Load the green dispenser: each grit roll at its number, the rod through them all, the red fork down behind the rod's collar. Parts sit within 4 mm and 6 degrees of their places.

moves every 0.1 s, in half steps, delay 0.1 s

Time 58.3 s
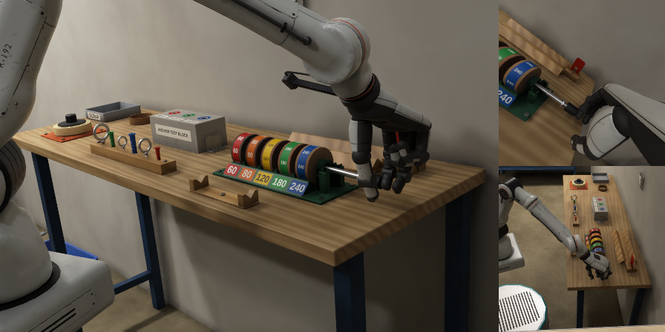C517 R549592499500600500573500568036t521538676i534596678m509595678r486557593l470555585e438479455

R462496539i500499500
R467498535
R473498529
R476498524
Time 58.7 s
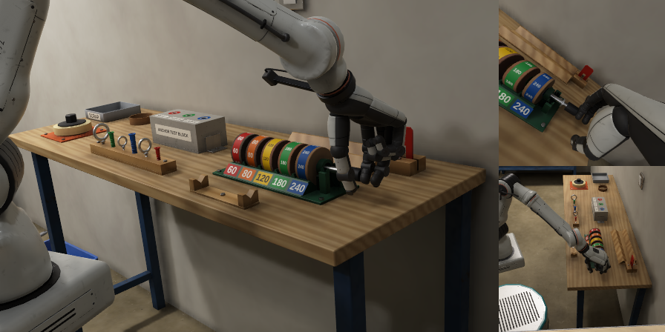C517 R541591507500600500573500568036t521538676i534595678m509595678r486557593l470555585e433477457

R479498519i500500499
R480498518
R482498518
R488498510i500501500
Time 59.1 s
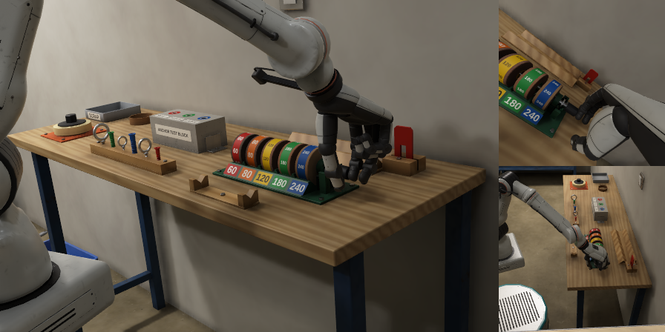C517 R537591511500600500573500568036t521538676i533594677m509595678r486557593l470555585e431476457

R495498504
Ri501501501
hold
R498496501t500501500i501500500m500497500
R506484500t500503500i500495500m500495500
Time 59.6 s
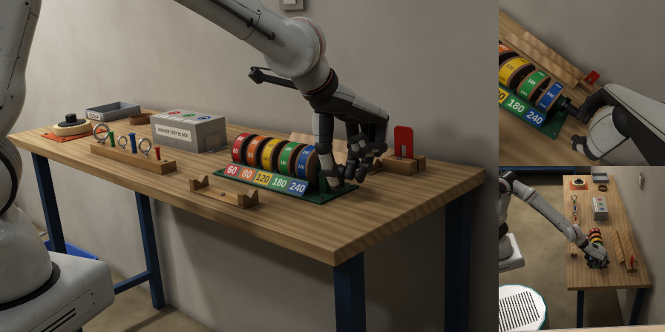C517 R537591512500600500573500568035t521538676i533595678m509594678r486557593l470555585e431476457

R518468505m500495500
R535462527t500503500i500496500m500496500
R547464551t500503501i500497500
R553466565
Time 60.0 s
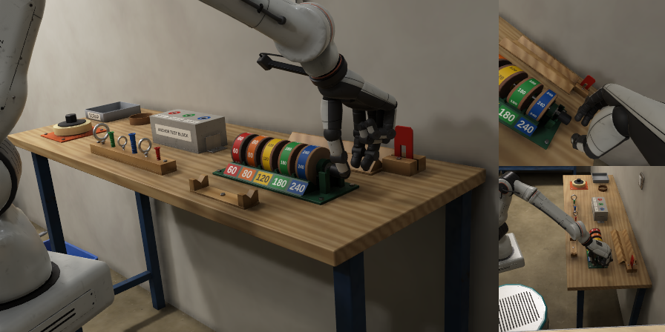C517 R543585518499600500573500568026t521542676i534589678m509589678r486557593l470555585e435478460

R557464571t500499500i500499500
R557466573t501504498i500498499m500498499r500500499l500500499
R557466573t500502500i501500500m499500500r500500501l500501500
R557470573i500501500r500500501l500500501
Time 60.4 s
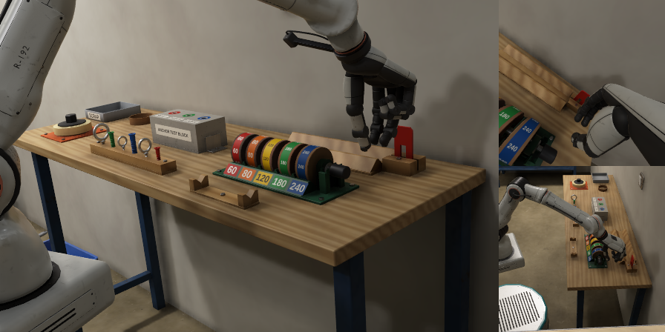C517 R558577535499600499573501568022t521545676i534587678m509588677r486557594l470556584e445485467

R557476573m500501501l500500501
R557488571501500498500
R556496569
R545504553
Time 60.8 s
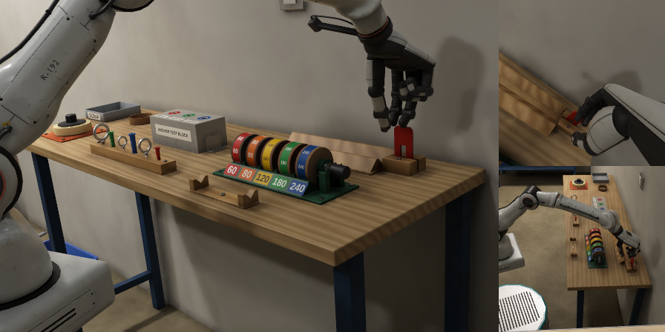C517 R570575550498600499573502568023t521544677i533588678m509589678r486557594l470555585e457499476

R530504537
R513502517
R504498505
hold
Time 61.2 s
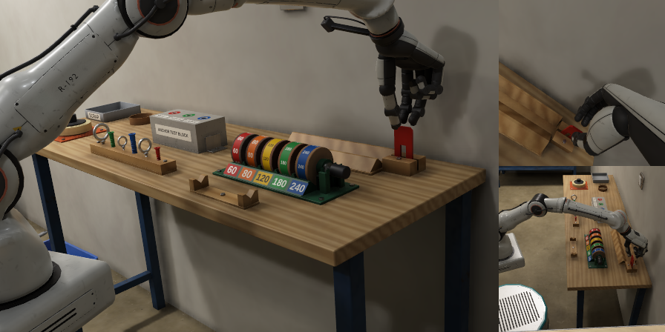C517 R573576554499600500573501568023t521544677i533588678m509589678r486557594l470555585e462505480

hold
hold
hold
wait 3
R499508496t500501499m500499499
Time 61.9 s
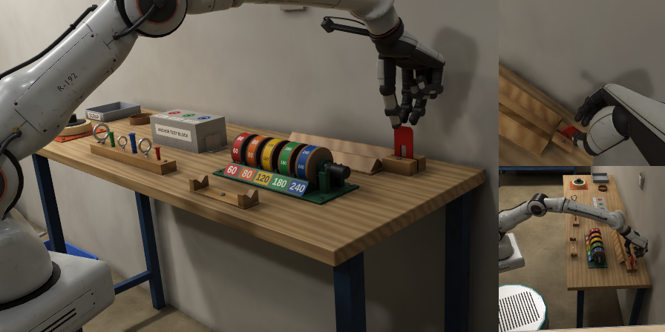C517 R573576554500600500573500568023t521544677i533588678m509589678r486557594l470555585e461505479

R499518496t500507499i500498500m500497499r500500499l501500499
R499524496t500503500i500499500m500497500
R498520499t500502500i500499500m500499500
R498512499t501510497i499494499m500494498r500501497l500501497
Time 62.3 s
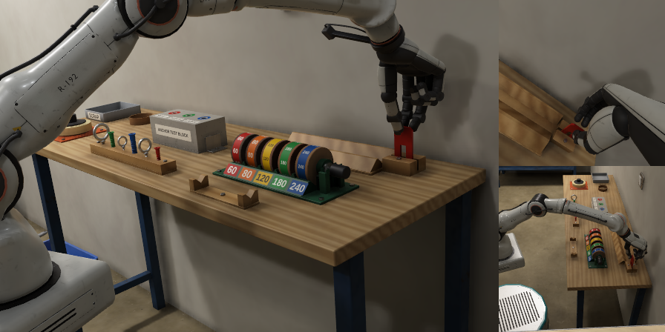C517 R573581554499600500573500568017t521549676i533587678m509586678r486557593l470555584e462505479

Rt500500499i500501500m500499500r499500500l500500501
Rt500505499i500498499m500497499r500500499l500500499
Rt499495502i501500501m500500501r500500502l500499502
Rt500499502i500497501m500497501
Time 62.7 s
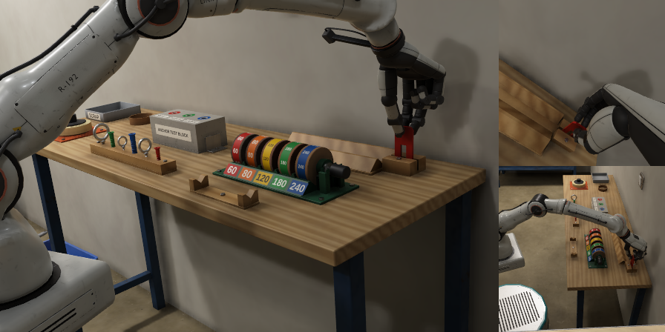C517 R573581554500600500573500568011t521552676i534585678m509583677r486557593l470555584e462505479

Rt500500501i500497501m500497501
Rt500504500i500495500m500495500
Rt500505500i500494500m500495500
Ri500494500m500495500
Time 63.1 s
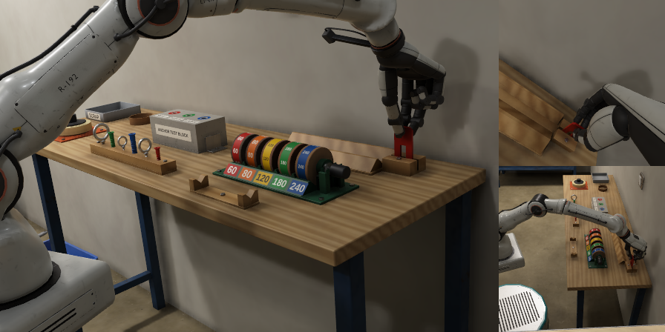C517 R573581554500600500573500568003t521554677i534579679m509578678r486557594l470555585e462505479

Rt500499500i500494500m500500499
Rt500507497i499497498m500497498r500500499l500500499
Rt502519493i498493496m499492496r500500496l501501497
Rt503529489i497490495m499488494l501501496
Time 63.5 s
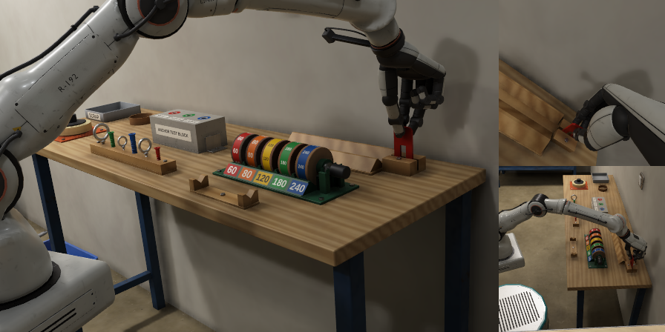C517 R573581554500600500573500568001t521555676i533577678m509577677r486557592l470555583e462505479

R498492499i497488495m499487494r500500496l501501496
R498474499r500500496l501501496
R495454497500498500500i498487495r500500496
R488450495500492500500r500501496l500501497
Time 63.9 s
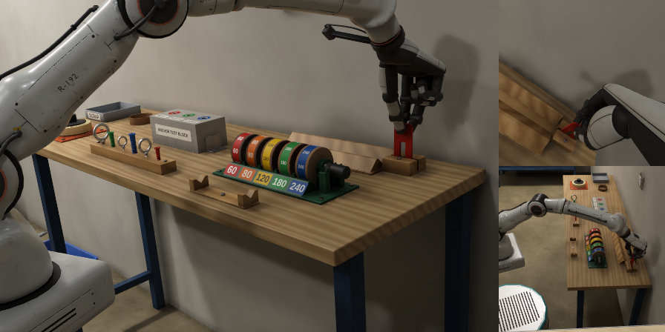C517 R573575553500600500572500569000t521556676i534577678m510577678r486557586l470557578e461505479

R480460489500482500500r499501496l500501497
R473474485500472500500
R467484481501466502500m498487493r500501496l500501497
R465490479501462502500
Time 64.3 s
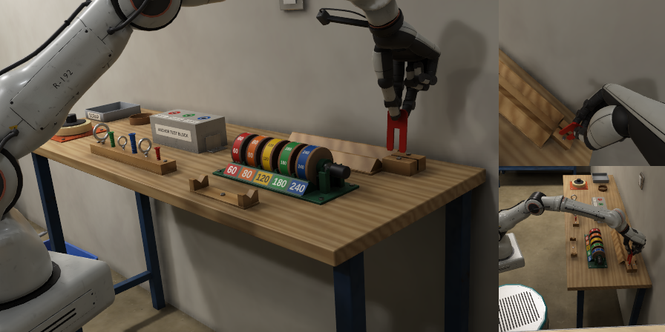C517 R567570550500600500556500583000t521556676i534577678m509577678r486558582l469558574e460501476

R465490479501462502500
R463492480501462502500r499502498l500501498
R465490479501462502500
R465490479501462502500
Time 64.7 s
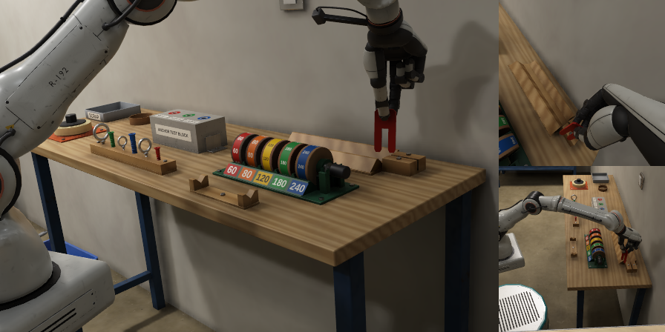C517 R560569546501600500530500595000t521556676i534577678m509576677r486560579l469560572e460500473

R465490479501462502500
R465490479501462502500
R465490479499462502500
R463492480499462502500
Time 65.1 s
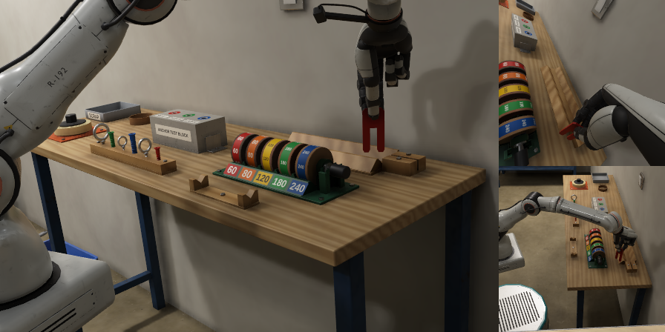C517 R554567542501600500506500600000t521556676i534577678m509576677r486560579l469560572e461500471

R463492482499462504500
R465490479499462502500
R465492479499462502500
R463492480499462502500
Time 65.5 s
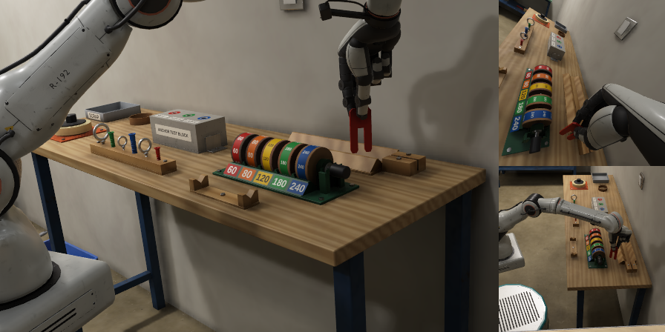C517 R546565538501600501474500597000t521556676i534577678m509576677r486560579l469560572e462501470

R465494479499462502500
R462494478499462502500
R461496476499462504500
R455496474499462502500
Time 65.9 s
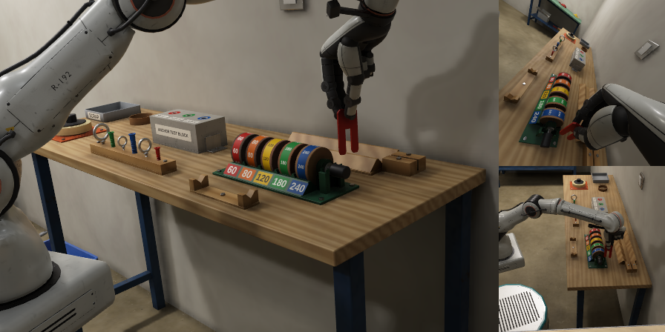C517 R539565533501600501448499585000t521556676i534577678m509576677r486560579l469560572e463503470

R452498473497464503500
R457498475497470503500
R470502482497480503500
R483500491499490502500
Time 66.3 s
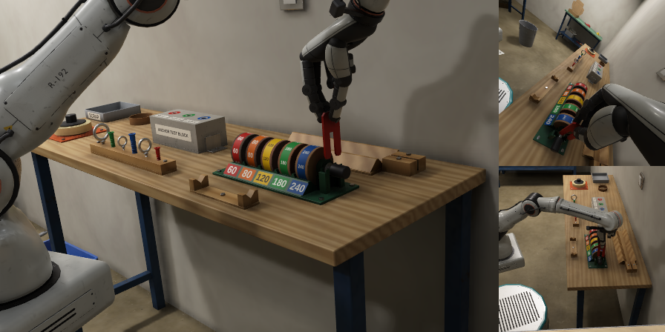C517 R531565529501600501432500574000t521556676i534577678m509576677r486560579l469560572e461500470

R493498496499496502500
hold
R498500499
hold
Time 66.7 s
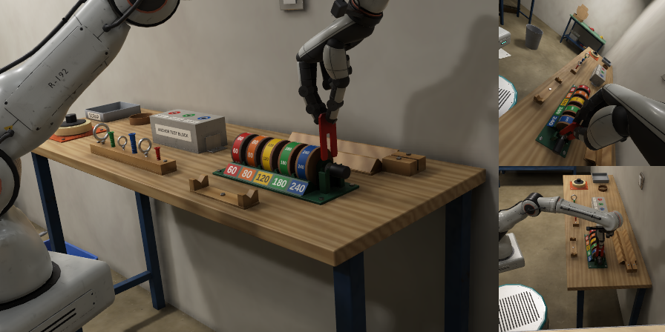C517 R531565529500600500432499573000t521556676i534577678m509576677r486560579l469560572e461500471

hold
hold
R495500497
hold
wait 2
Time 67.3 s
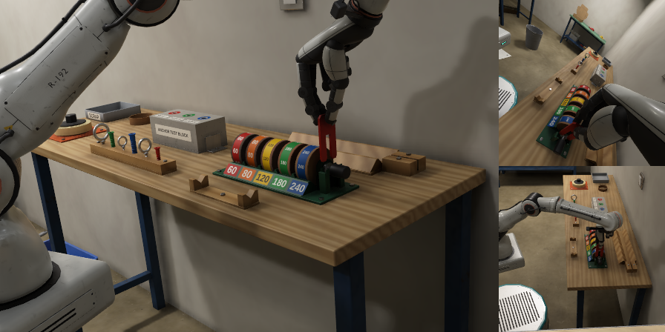C517 R531565529500600500432500573000t521556676i534577678m509576677r486560579l469560572e461500470

R501504498504500501500
R505510494506498500500
R505518494506498500500
R501522498
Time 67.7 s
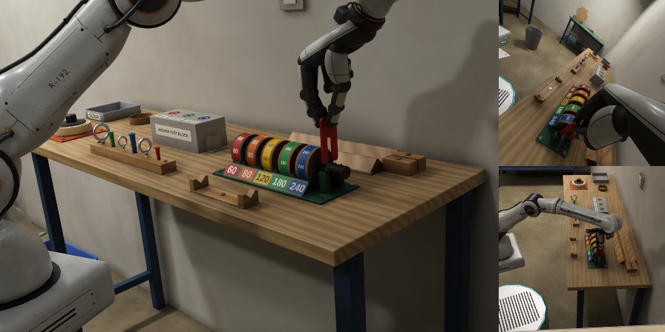C517 R532568528499600504431497572000t521556676i534577678m509576677r486560579l469560572e462501470

R498524499
R496524499
R498526499
R498528499
